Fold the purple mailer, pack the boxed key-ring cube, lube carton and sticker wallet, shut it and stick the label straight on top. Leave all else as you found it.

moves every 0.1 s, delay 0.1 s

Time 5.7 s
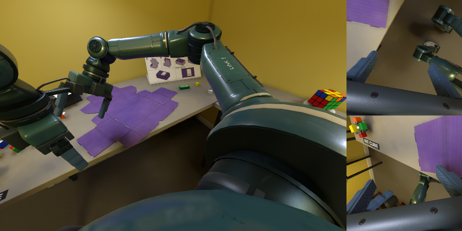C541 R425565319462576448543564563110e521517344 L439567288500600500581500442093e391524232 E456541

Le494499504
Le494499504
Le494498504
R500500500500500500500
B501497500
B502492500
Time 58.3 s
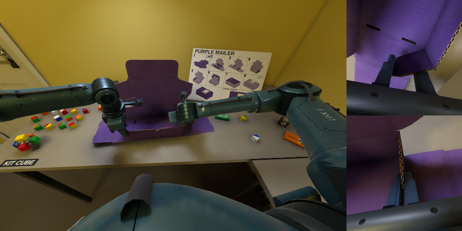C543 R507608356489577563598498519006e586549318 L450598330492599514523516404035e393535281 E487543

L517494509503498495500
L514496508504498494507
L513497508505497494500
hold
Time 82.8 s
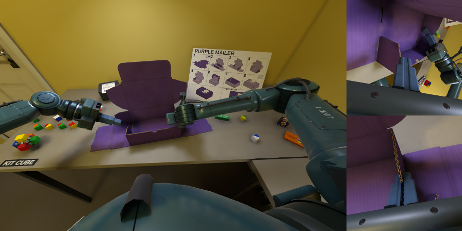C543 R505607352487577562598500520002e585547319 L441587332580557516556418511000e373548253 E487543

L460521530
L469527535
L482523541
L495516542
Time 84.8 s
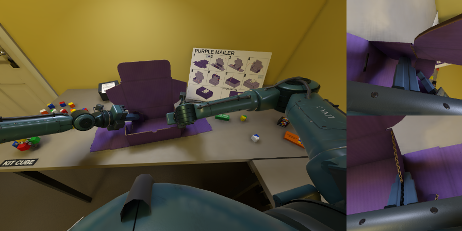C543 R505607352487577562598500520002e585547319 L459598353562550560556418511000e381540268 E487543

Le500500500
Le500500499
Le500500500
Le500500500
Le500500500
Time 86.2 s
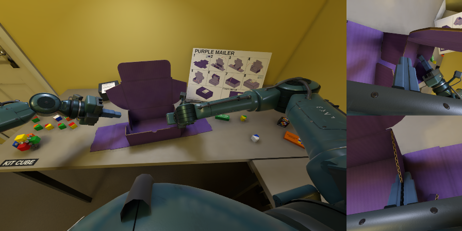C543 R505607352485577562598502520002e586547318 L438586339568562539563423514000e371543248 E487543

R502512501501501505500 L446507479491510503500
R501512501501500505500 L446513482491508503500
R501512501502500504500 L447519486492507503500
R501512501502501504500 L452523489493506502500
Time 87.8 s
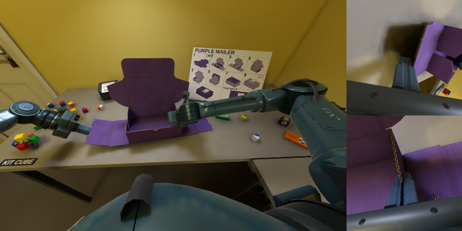C543 R505606352483577562598506519002e587547318 L416601330569571517569429514000e371546248 E487543

R500512501503500497500 L514482507507492503500
R500512501503500497500 L514483508508491505500
R501512501503500498500 L515482508510490506500e496486488
L517483509511490507500e497486491
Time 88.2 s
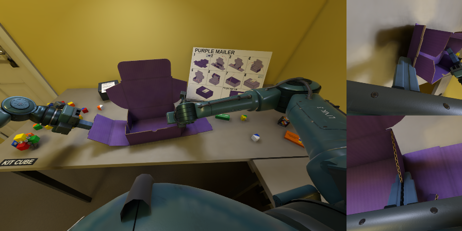C543 R505606352487577562598501520002e585547319 L421594332562572532572432515000e369542243 E487543

L521484511512489510500e499487497
L521487511511489512500
L515490508508493508500
L506496504504497503500
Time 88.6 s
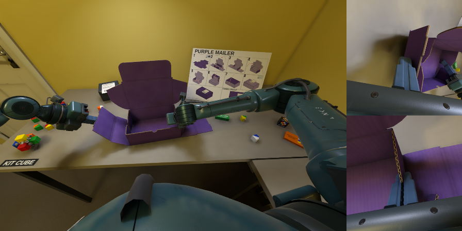C543 R505607352487577563598500520002e584548319 L428588336545574550579441517000e369538242 E487543

hold
hold
hold
L503500502497501513540
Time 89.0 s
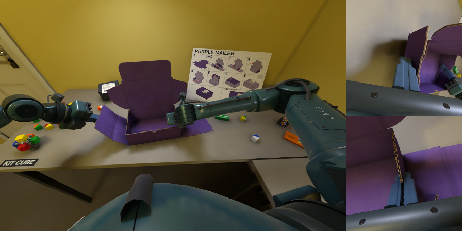C543 R505607352487577563598500519002e585548319 L429588336544573552579441516000e369538242 E487543

L508498503494501525540
L517493506494500529540
L523491507495499526540e525471547
L529490508496499521540
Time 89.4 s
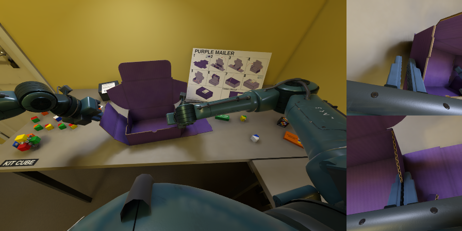C543 R505607352487577563598500519002e585548319 L433586337519586547593469519021e376529258 E487543

L532492508497500516535
L531497507497500512500
L529501507498500510500
L527507507498500508500
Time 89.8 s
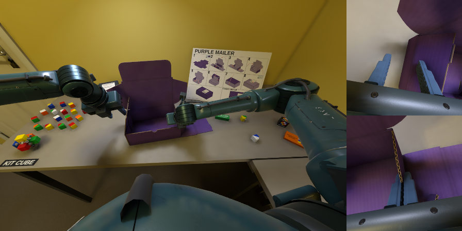C543 R505607352487577562598501520002e585548319 L446583340498590543597492521056e388522274 E487543

L523513506499500506500
L516520504499500503500
L510525502499501501500e511507511
L505528501
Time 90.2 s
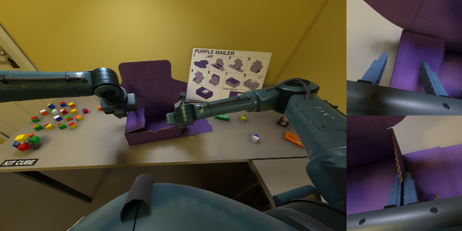C543 R505607352487577563598500520002e585548319 L454589341491590542598500521060e396524281 E487543

L501530501
L498531501
L496528500
L497519500
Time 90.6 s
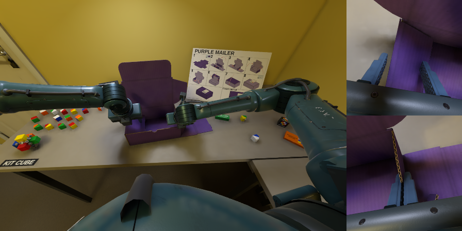C543 R505607352487577563598500519002e585548319 L454600341492591542598500520060e397529283 E487543

hold
hold
hold
L497504501500500501460
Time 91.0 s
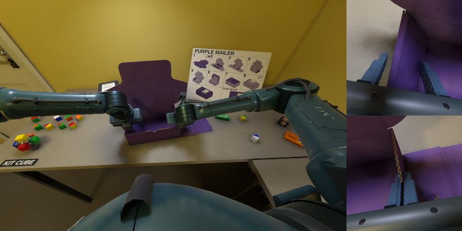C543 R505607352487577563598500519002e585548319 L454603341492591542598499520061e396530283 E487543

L495507500500500501460
L494508500500500500460
L494507500500500500460
L494504500500500500460
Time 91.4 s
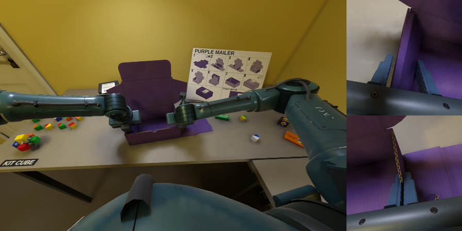C543 R505607352487577563598500520002e585548319 L452605341492590542598500520033e395532282 E487543

L494502500499500500467
L493502500499499501500
L494502500
L496502501
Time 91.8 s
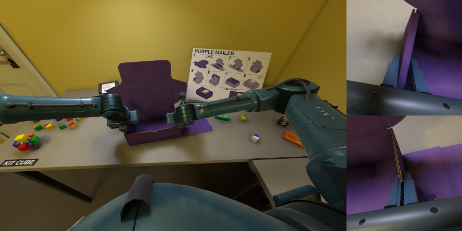C543 R505607352487577563598500520002e585548319 L451605341493590542598498520014e394532281 E487543

L497501501
hold
L500499501
hold
hold
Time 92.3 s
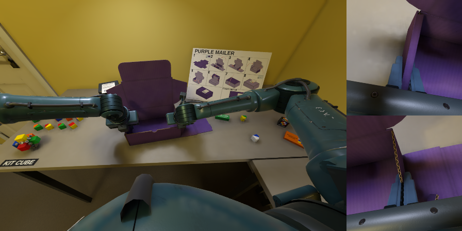C543 R505607352487577562598501520002e585548319 L450605340491590542598500520009e394531281 E487543

hold
L500504501500500500507
L500508501e502502502
L500512501e502501502
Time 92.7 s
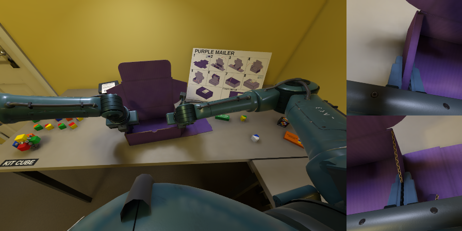C543 R505607352487577563598500520002e585548319 L450605341492590542598500520010e394532281 E487543

L500515501e503505503
L500518501
L500519500
L500519500
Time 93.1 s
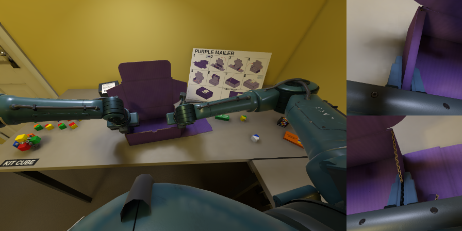C543 R505607353487577563598500520002e585548319 L450608341491590542598500520010e394533282 E487543

L500521500
L500521500
L500520501500500500500
L500520501
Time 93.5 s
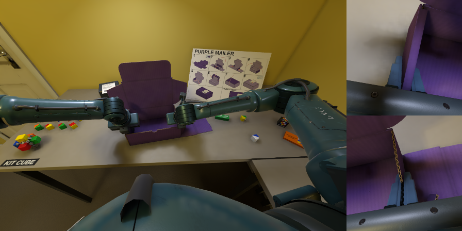C543 R505607353487577563598500520002e584548319 L450609341491591541598500520010e395533282 E487543

hold
R500511501503500500540 L500519501501500500490
R500506500503500500540 L500517501
R500501500502500500540 L500515501
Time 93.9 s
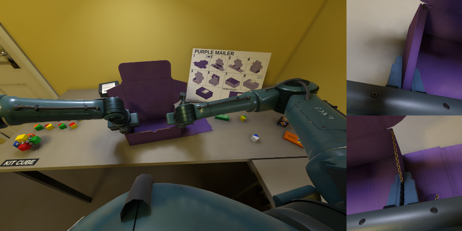C543 R505607353487577563598500520013e584548319 L450608341491591541598500520009e394533282 E487543

R500499501502500500500 L500512501
R499497502 L500510501
R495492505498500503500 L500509501
R490487507492499506500
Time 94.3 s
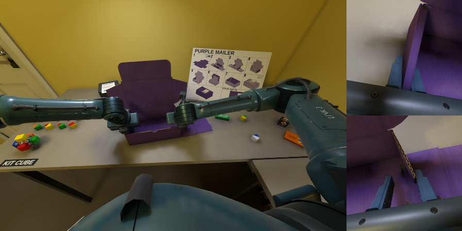C543 R504605352487577562598501520044e585547319 L450608340491591541598500520009e394533281 E487543

R485485507486498509500
R479487504483498513500
R471490503485498518500
R467494504488498520500e499506500
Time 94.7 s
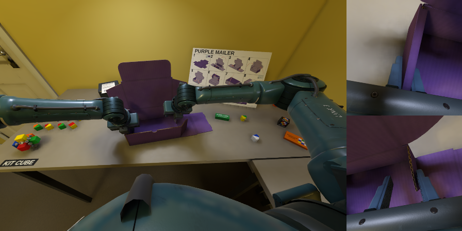C543 R496599354471585545595523520044e585546319 L450608340492591541598500520009e394533281 E487543

R469497510493498517500e494506502
R475499515496499513500
R485501512
hold
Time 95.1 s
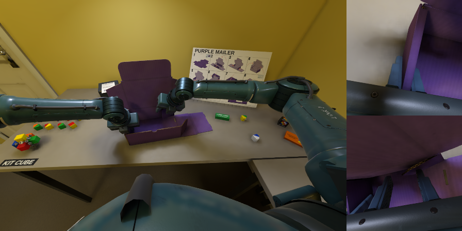C543 R486598359455581538589542518044e583547319 L450608340491591541598500521009e394533281 E487543

R499500502
hold
hold
hold
R507488497497499506460
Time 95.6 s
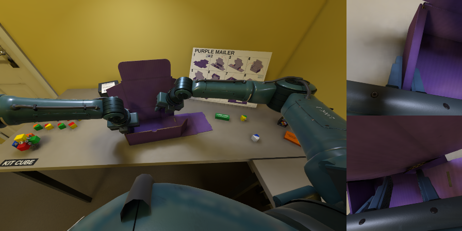C543 R485597359454581538589542518044e583547320 L450608340491591541598500521009e394533281 E487543

R517476493493497511460
R530476490489495514462
R538486489487492516500
R546495489485490518500
